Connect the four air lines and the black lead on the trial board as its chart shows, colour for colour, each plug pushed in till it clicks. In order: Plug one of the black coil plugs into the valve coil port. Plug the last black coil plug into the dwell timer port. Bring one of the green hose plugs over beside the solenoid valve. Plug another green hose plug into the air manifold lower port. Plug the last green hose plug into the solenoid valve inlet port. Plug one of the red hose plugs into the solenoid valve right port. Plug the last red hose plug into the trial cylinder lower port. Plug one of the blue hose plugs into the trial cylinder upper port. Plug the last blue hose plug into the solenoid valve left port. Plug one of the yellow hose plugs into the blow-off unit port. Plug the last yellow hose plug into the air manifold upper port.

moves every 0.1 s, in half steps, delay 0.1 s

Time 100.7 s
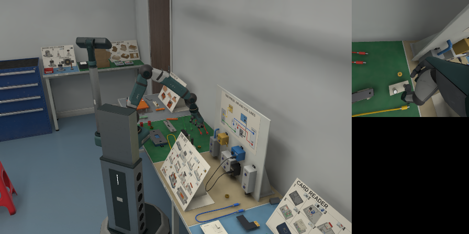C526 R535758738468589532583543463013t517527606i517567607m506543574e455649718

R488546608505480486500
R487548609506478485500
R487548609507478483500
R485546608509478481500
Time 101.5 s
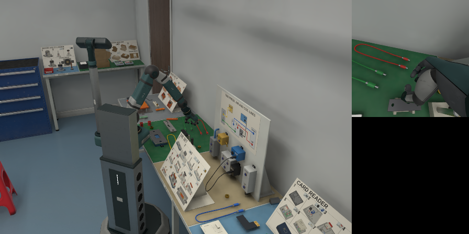C526 R529778782480593532598522498013t517527606i517567607m506543574e463655735

R467546602511474478500
R468546598512472477500
R474544583509474477500
R484538563507478480500
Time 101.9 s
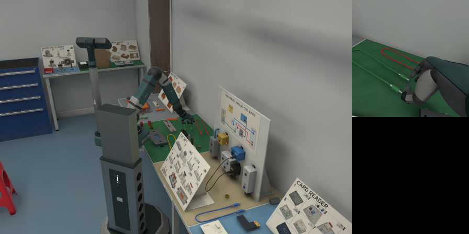C526 R524786800487593534598508516013t517527606i517567607m506543574e466660744

R492524534505488486500
R498508513
hold
R498500503500500500500
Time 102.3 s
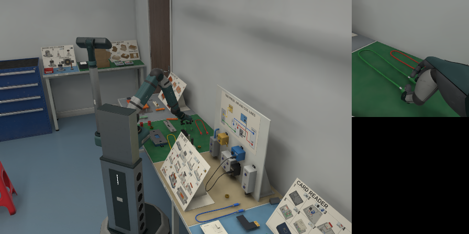C526 R523790806491593536597500524013t517527606i517567607m506543574e469665750

R499502502
R498514503500498500500
R496526502
R495538504500498500500
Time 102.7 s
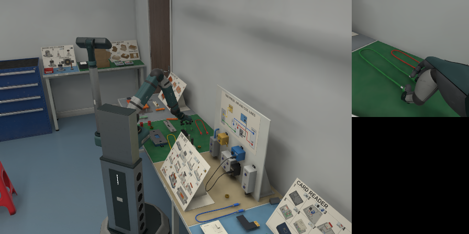C526 R522793807491593536597500525013t517527606i517567607m506543574e470667752

R494544505
R495542504500498500500
R498536503
R500528503
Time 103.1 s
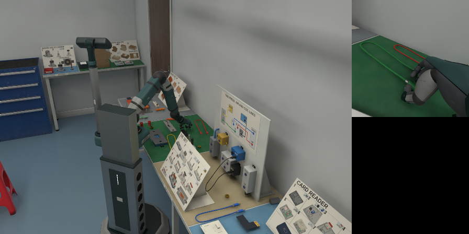C526 R521802808490593535596500526013t517527606i517567607m506543574e474673756

R499520502
R500510500
hold
hold
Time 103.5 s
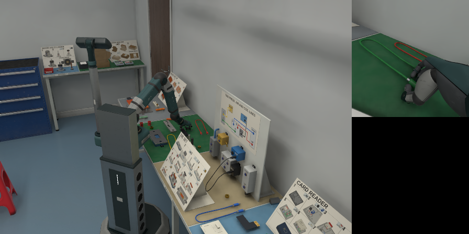C526 R521804808490593535596500526013t517527606i517567607m506543573e475675757

R497504500m500500502
hold
R498504499t501502500i500498500
R500506500t501504500i501496500
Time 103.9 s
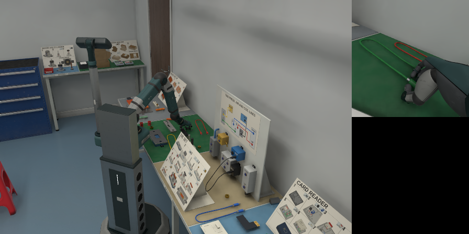C526 R521804808490593535596500526013t517528606i517567607m507543573e475675757

R499506502i500496500
Rt500503500i501496500m500500501
Ri500496500
Rt499497500i500496500
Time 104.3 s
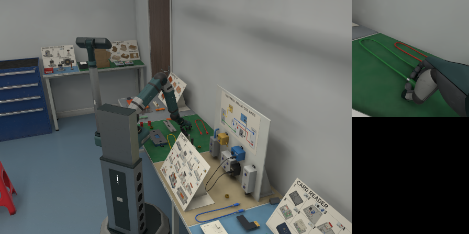C526 R521804808490593535596500526007t518531606i518562607m507543573e475675757

Ri500496500
Ri501495500
hold
Ri501495501
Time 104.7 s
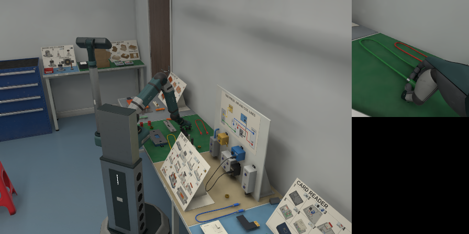C526 R521804808490593535596500526006t517529606i519557608m507543573e475675757

Rt500501500i500500499
Rt500504499i500498498m500500498
Rt500507498i500497497m500500497
Rt500505499m500500497
